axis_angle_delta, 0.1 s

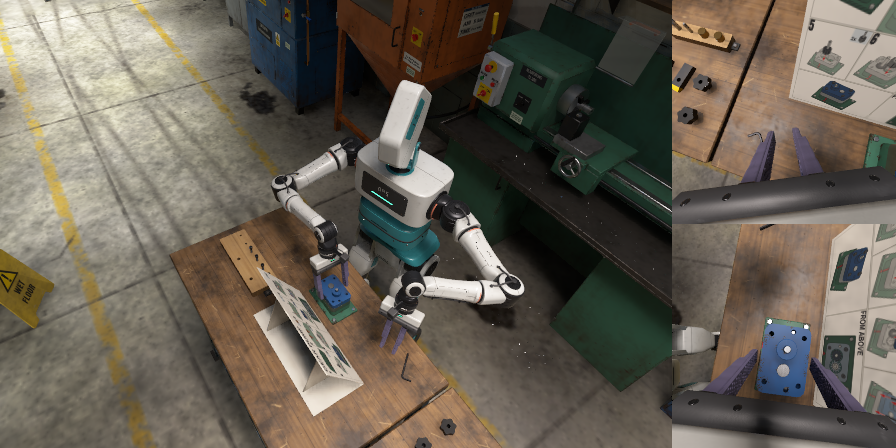R 438 47 959, 7 24 -97, 98 -22 1, 96. L 488 341 999, 33 8 -94, 22 -98 0, 32. Base. Camera 1111 630 2310, -50 -44 -75, -69 72 4

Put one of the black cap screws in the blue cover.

right position: 0.2 -2.0 3.1; rotation: -0.88 0.40 0.25 0.9; gripper: 5.6
left position: 0.0 0.0 0.0
base: 0.0 0.0 0.0
